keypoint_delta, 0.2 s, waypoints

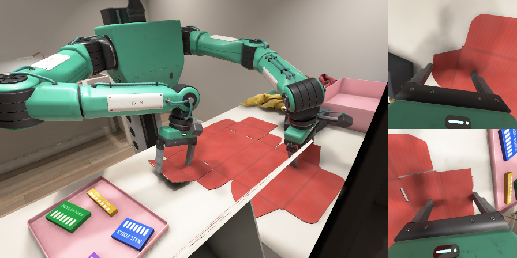R -93 372 486, -24 95 -21, -72 -32 -61, 100. L 301 372 508, 25 95 21, -72 32 -62, 99. Base. Camera 1184, -4 46 89, 100 9 0

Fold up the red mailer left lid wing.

R518512515466499473484474488 L483511486529499527512478510 B500499500
